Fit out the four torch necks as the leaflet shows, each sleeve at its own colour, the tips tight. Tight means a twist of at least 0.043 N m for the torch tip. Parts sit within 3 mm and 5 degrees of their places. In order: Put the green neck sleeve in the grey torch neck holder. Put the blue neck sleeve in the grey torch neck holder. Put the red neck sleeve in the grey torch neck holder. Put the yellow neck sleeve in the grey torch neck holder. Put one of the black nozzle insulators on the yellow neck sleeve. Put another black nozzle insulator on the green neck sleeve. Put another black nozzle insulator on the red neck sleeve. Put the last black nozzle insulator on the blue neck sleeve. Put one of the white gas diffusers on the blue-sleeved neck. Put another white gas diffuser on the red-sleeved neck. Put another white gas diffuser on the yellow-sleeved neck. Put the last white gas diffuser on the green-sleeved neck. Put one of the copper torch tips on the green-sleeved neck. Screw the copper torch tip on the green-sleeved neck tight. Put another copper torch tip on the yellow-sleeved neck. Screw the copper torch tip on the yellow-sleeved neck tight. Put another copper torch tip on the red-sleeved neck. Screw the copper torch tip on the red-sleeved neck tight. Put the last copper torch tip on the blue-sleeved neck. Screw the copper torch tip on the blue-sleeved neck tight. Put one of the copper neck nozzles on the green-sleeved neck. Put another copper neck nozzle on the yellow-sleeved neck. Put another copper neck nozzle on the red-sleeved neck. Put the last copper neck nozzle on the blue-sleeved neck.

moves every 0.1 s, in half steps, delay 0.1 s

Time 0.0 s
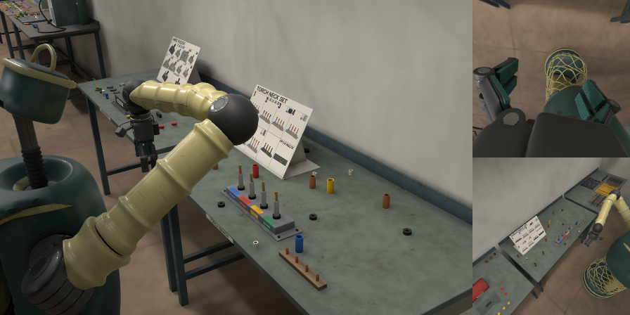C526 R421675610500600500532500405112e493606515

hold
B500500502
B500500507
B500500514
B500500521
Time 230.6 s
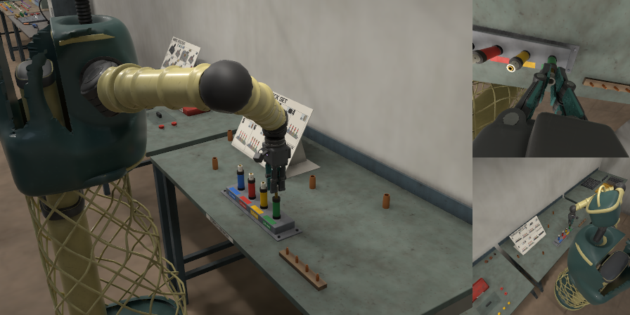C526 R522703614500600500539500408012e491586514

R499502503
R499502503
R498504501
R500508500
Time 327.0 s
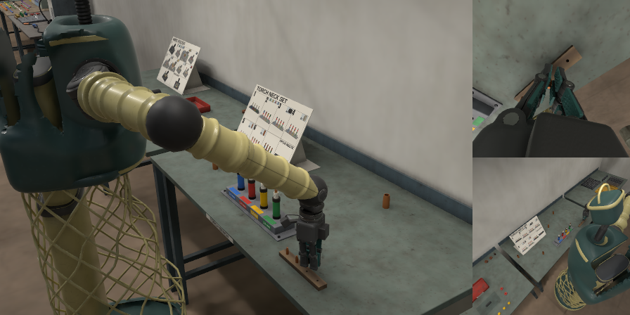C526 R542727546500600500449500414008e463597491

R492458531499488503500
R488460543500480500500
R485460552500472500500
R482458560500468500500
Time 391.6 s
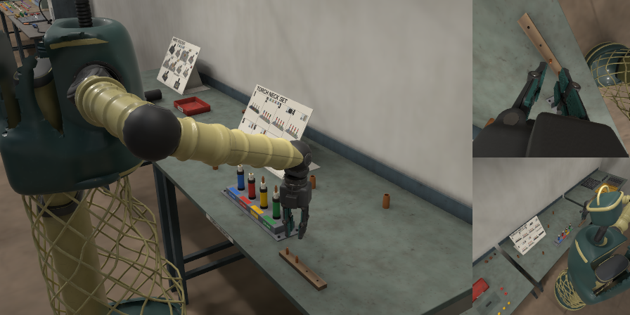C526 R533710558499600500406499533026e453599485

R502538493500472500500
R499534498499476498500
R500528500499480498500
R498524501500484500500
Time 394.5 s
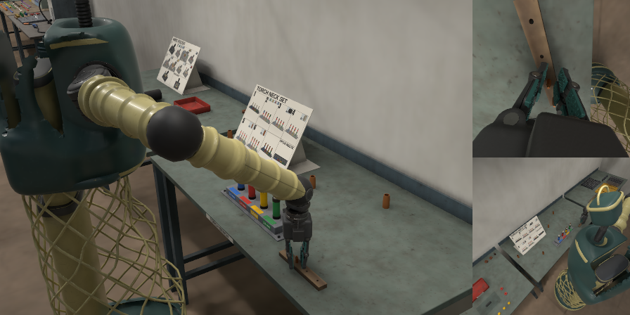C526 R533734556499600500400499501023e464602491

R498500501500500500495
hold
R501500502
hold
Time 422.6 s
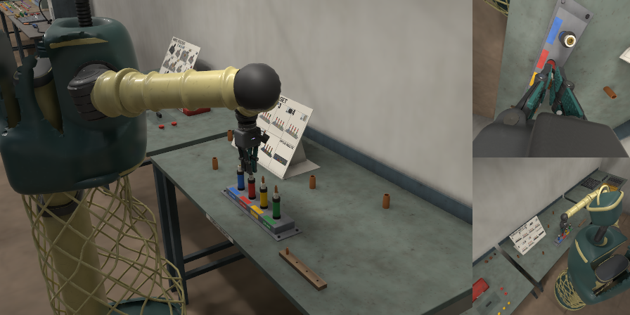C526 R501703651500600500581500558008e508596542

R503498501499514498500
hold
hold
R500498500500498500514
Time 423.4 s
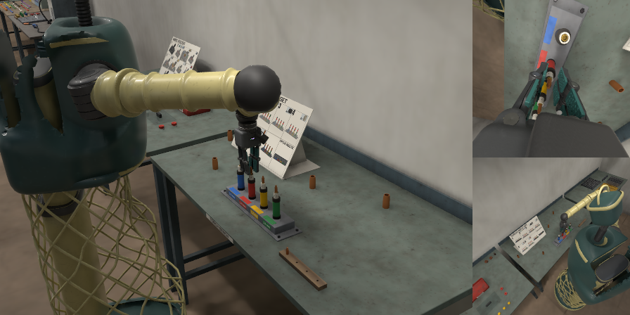C526 R502703651500600500586500551023e508597541

R498500501500484500500
R496500500500466500500
R495500498500446500500
R494498496500430500500
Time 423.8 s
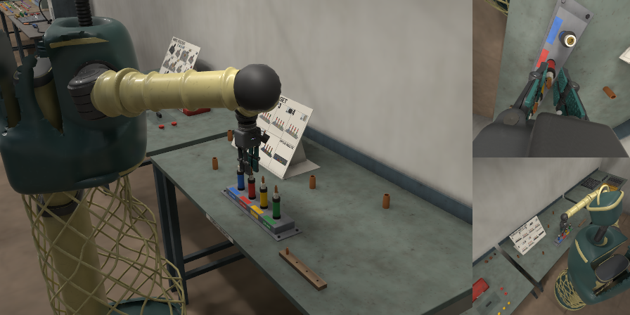C526 R501703651500600500575500566023e508596541

R493498494500416500500e497492499
R495498493500406500500
R497500491500400500500
R498500490500400500500e497488497
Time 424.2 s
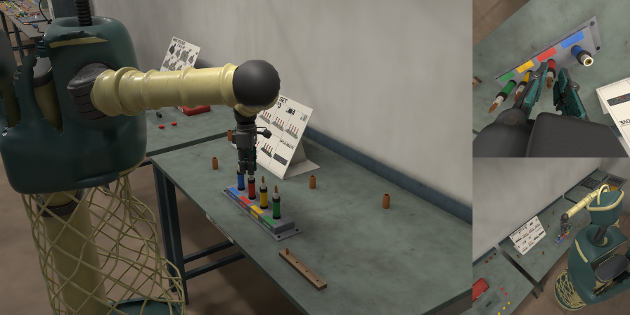C526 R500703649500600500518500598023e507594541

R501500491500402500500
R504500492500404500500e495490498
R506500493500404500500
R506498493500404500500
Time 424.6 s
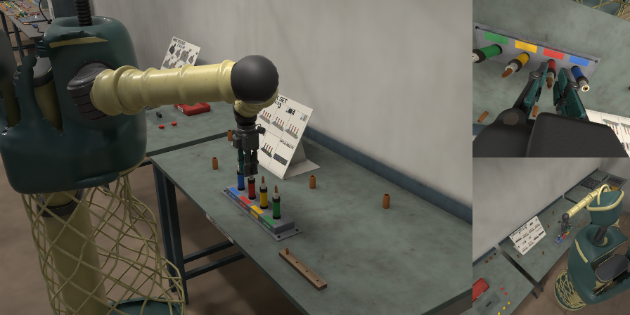C526 R500704647500600500446500584023e507591541

R507498495500406500500e497488499
R507500495500406500500
R508500497500404500500
R508498499500404500500e502490506
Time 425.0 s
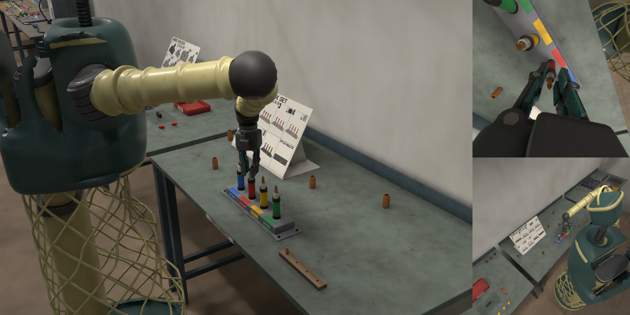C526 R502703646500600500404500526023e506588540

R509498501500404500500
R510500503500404500500e501492508
R508502505500402500500
R507500506500400500500
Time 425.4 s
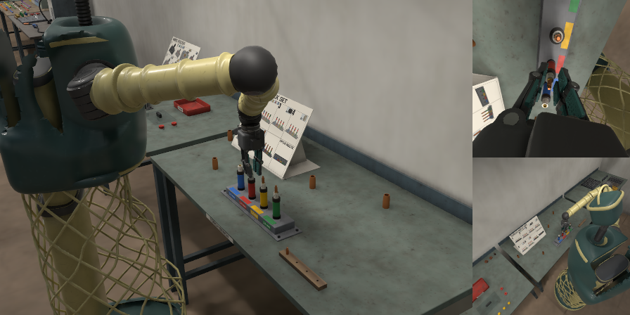C526 R504703646500600500411500454023e506586542

R507498508500400500500e504490511
R505498509500400500500
R503500509500400500500
R502500510500400500500e506494515
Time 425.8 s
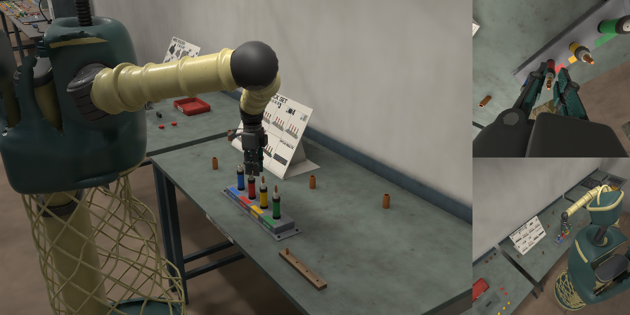C526 R505703648500600500469500405023e507584544

R500500511500400500500
R497500510500400500500
R495500510500402500500e504494511
R495500508500406500503
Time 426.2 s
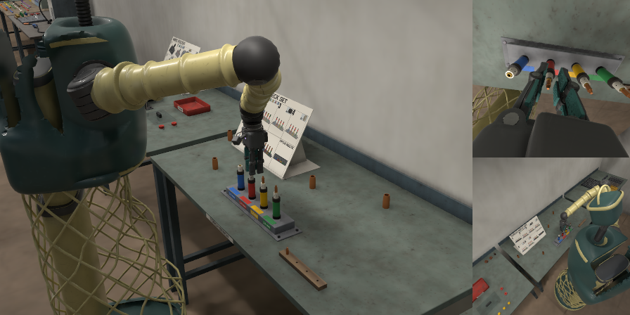C526 R505703650500600500544500410023e508582548

R494500507500416500500
R495498504500434500494
R495498504500456500500
R497498503500474500494
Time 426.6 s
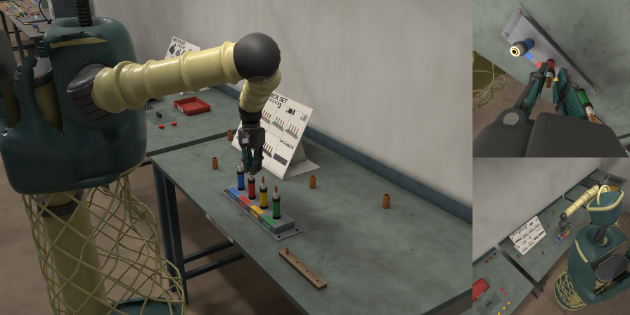C526 R504703651500600500586500448016e509580550

R498500501500484500500e501504497
R500500500500490500485
hold
hold
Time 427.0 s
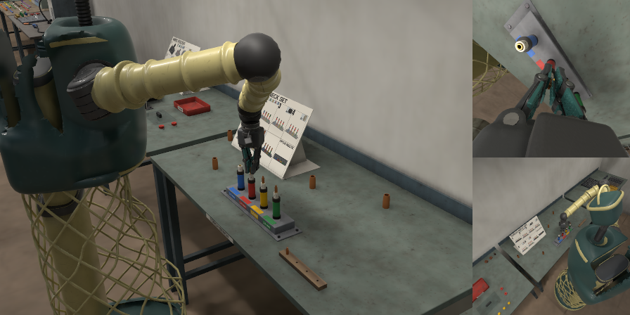C526 R504703651499600500591500459009e509580551

hold
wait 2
R502500499500510500500
R504500499500522500500
R504500499500532500500
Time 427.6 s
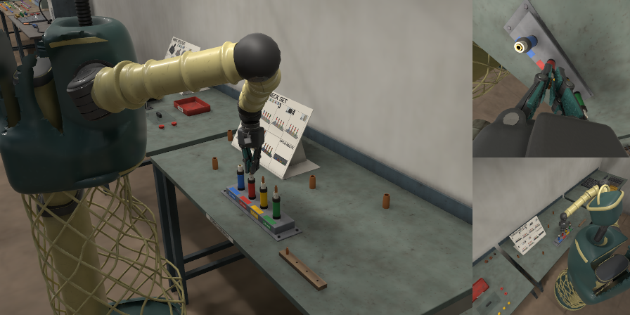C526 R504703651499600500589500454008e509580550

R506500498499542498500
R505500496499554498500
R507500495500564500500e496508489
R506500493500566500500
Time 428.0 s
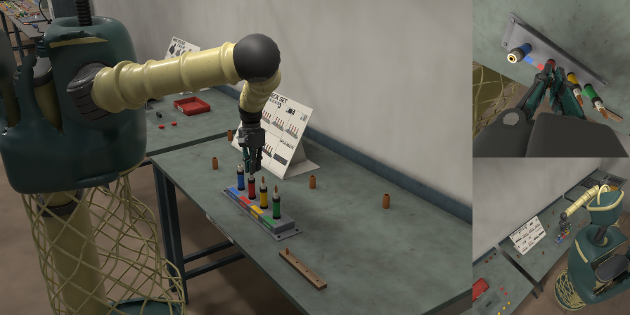C526 R505703651500600500567500426008e508581550

R506498493499566498500
R504498494499566498500e499506492
R504498494497566499500
R504498494500566500500
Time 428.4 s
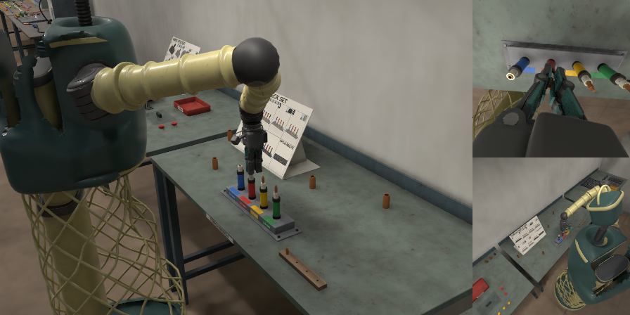C526 R505703649500600500523500403008e508582547

R502498493500566500500
R502498493499566498500
R500498494500566500500e496508489
R500498494500568500500
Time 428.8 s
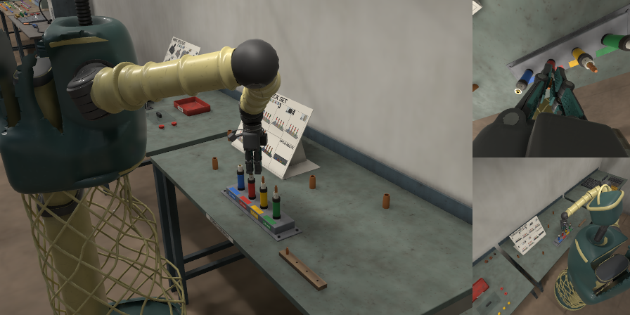C526 R505703648500600500473500404008e507583546

R498498494498566501500
R498498494498566501500
R498498494499566498500e496508489
R496498495499566498500
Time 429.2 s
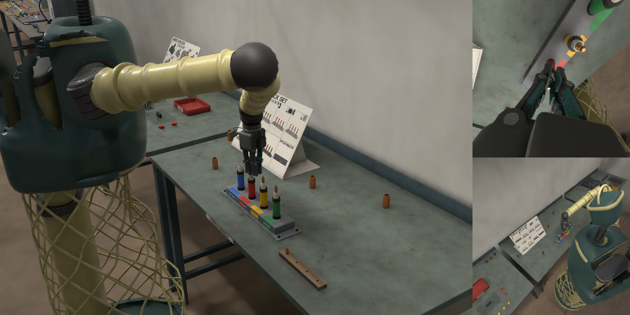C526 R504703647499600500430500429008e507584544

R496498495500566500500
R497498497500566500500
R495498498498566501500
R495498498500566500500e497510492
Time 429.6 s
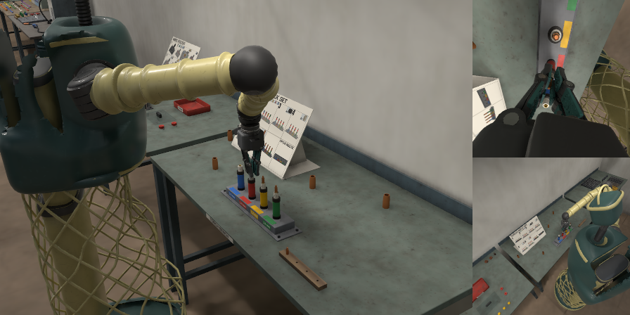C526 R503703646500600500404500471008e506586542

R496498500500566500500
R496498500500566500500
R496498500500566500500
R496500501500566500500e500510496
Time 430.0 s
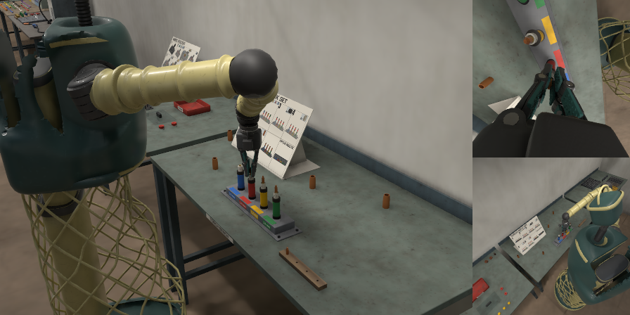C526 R502703646500600500402500521008e506587541

R494500502500566500500
R494500502500566500500
R495498504498568501500e500510500
R495498504498568501500
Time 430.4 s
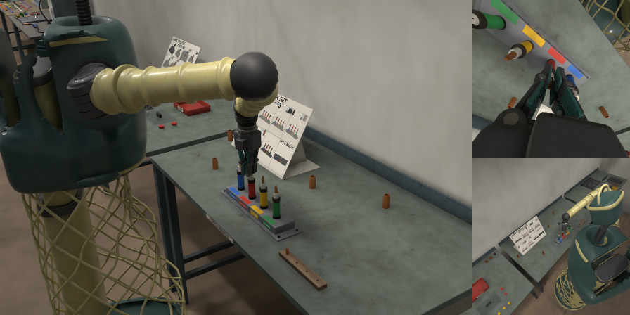C526 R501703647500600500425500566008e506589541

R497498503500566500500
R498498505500566500500
R498498505499562498500e504510499
R500500504499546498500
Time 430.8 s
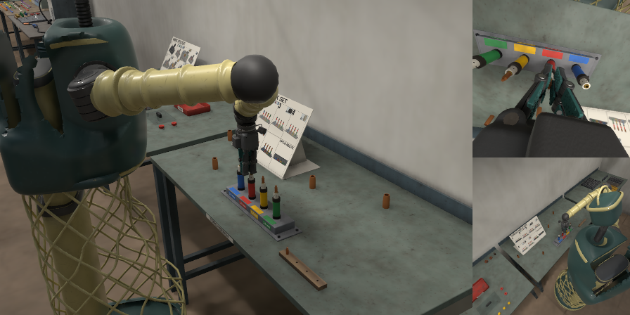C526 R500703648500600500466500594009e507591541

R501498502500530500500
R501500502500524500500
R501500502500522500500
R501500502500522500500
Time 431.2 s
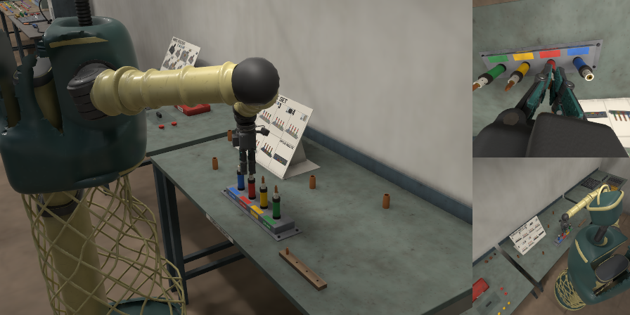C526 R500703649500600500490500599008e507592541

R501500502500526500500
R501500504500540500500
R502500506500556500500
R502500506499564498500e502512499
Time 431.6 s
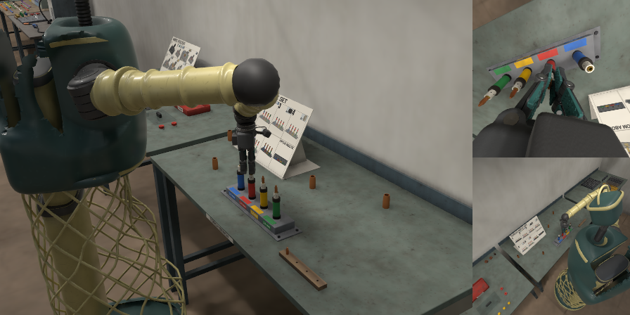C526 R500703649500600500517500599008e507593541

R502500506499566498500
R504500505500566500500
R504500505500564500500
R504500505500556500500
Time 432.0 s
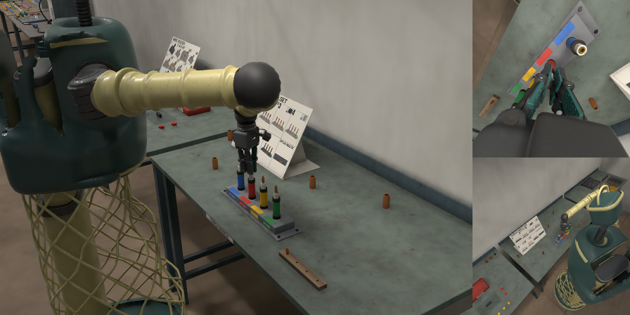C526 R501703651500600500562500578008e508595542

R503500503500548500500
R503500503499536498500e501510497
R503500501500524500500
R503500501500514500500
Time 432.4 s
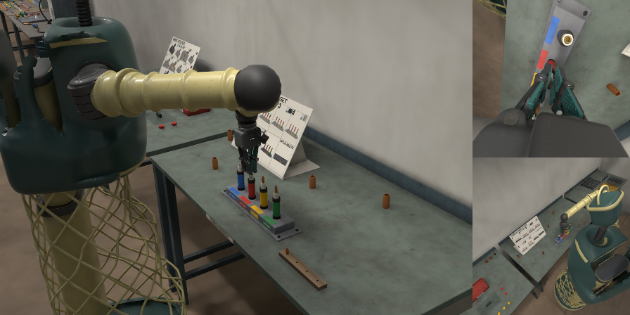C526 R501703651500600500584500554008e508597542

hold
hold
R502500499500500500514
hold
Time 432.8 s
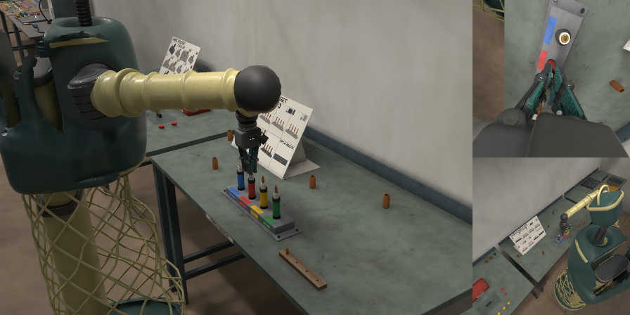C526 R501703651500600500586500550009e508597541

hold
hold
R499498503500496500500
R496498501500482500500
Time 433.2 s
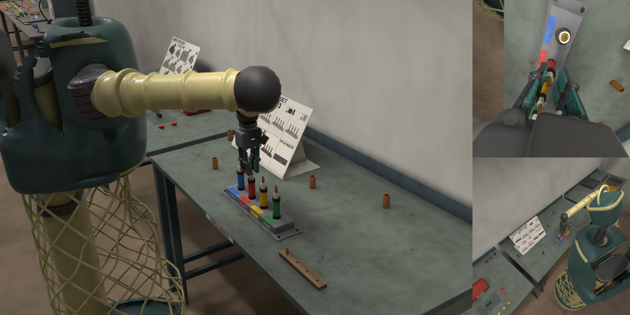C526 R502704651500600500586500551023e508597541

R496500500500466500500
R497500497500448500500
R496500495500430500500
R493498494500416500500e497490497
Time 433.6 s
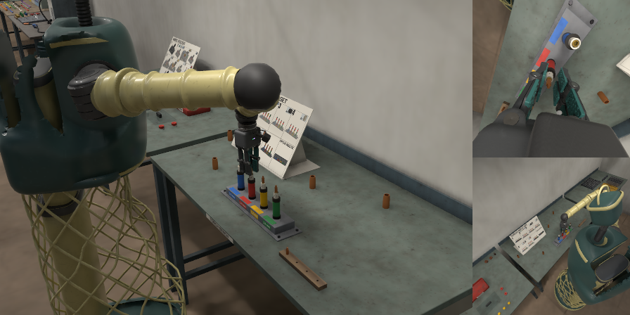C526 R501703651500600500566500575023e508596542

R493498492500406500500
R497500491500400500500
R499500492500400500500e496488495
R501500491500402500500
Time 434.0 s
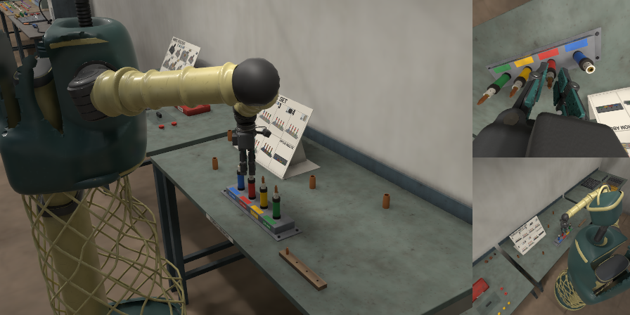C526 R500703649500600500499500600023e507593541

R503500490500404500500
R504498492500406500500
R504498494500404500500e497490497
R507500495500404500500
